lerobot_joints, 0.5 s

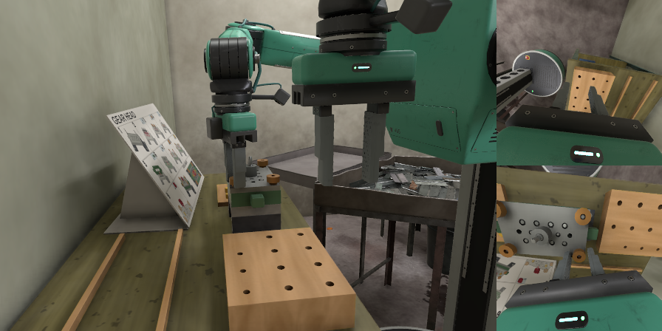R joints 101 9 -102 92 -80 79 69, 546 63 970, 0 1 -100, -20 98 1, 33. L joints 108 69 -97 124 -79 95 -39, 456 329 1043, -1 0 -100, 100 -7 -1, 39. Torso joints 613. Camera 617 655 1141, -15 -96 -24, -99 17 -4
{"right_j1.pos": 100.8, "right_j2.pos": 9.4, "right_j3.pos": -101.9, "right_j4.pos": 91.9, "right_j5.pos": -79.7, "right_j6.pos": 79.2, "right_j7.pos": 69.0, "right_grip.pos": 30, "left_j1.pos": 107.7, "left_j2.pos": 69.2, "left_j3.pos": -96.7, "left_j4.pos": 123.8, "left_j5.pos": -79.2, "left_j6.pos": 94.7, "left_j7.pos": -39.0, "left_grip.pos": 35, "t1.pos": 613.1}

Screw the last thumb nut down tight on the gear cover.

{"right_j1.pos": 98.0, "right_j2.pos": 9.8, "right_j3.pos": -98.6, "right_j4.pos": 91.8, "right_j5.pos": -82.4, "right_j6.pos": 82.5, "right_j7.pos": 3.4, "right_grip.pos": 30, "left_j1.pos": 107.8, "left_j2.pos": 69.2, "left_j3.pos": -96.6, "left_j4.pos": 123.8, "left_j5.pos": -79.1, "left_j6.pos": 94.8, "left_j7.pos": -39.0, "left_grip.pos": 35, "t1.pos": 612.8}
